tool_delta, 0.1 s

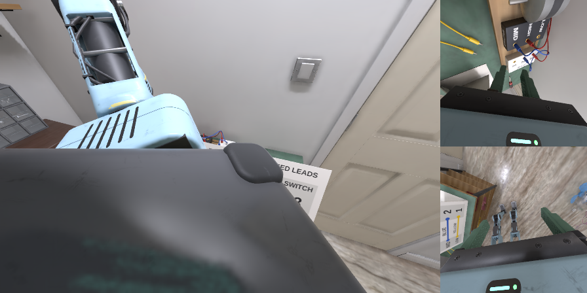R 370 247 -159, 0 100 0, 31 0 -95, 110. L -163 436 530, 59 77 26, 43 -57 70, 32. Base. Head 72 42. Camera 609, 0 67 74, 100 0 0

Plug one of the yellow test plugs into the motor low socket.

R500500500 L497493492498497472500 B500500500
